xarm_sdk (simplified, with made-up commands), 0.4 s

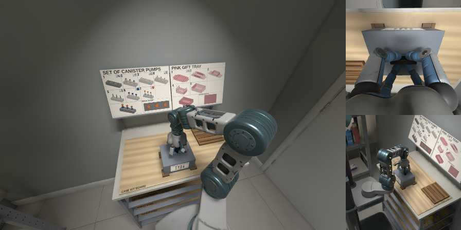R 433 26 124, 3 -1 -100, 70 71 1, 21, tips 0 -20 156, 20 0 157, 0 20 157, -20 0 157. Base. Camera 25 143 704, 78 -18 -60, -22 -97 0
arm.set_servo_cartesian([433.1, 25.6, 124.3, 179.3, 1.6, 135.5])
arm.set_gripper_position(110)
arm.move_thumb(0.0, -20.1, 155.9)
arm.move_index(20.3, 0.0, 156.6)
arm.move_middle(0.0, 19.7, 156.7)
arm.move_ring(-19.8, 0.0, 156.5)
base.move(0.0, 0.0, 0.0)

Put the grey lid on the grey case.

arm.set_servo_cartesian([434.1, 24.5, 118.9, 179.5, 0.2, 135.5])
arm.set_gripper_position(31)
arm.move_thumb(0.0, -18.1, 154.9)
arm.move_index(16.3, 0.0, 154.6)
arm.move_middle(0.0, 15.7, 154.7)
arm.move_ring(-15.9, 0.0, 154.5)
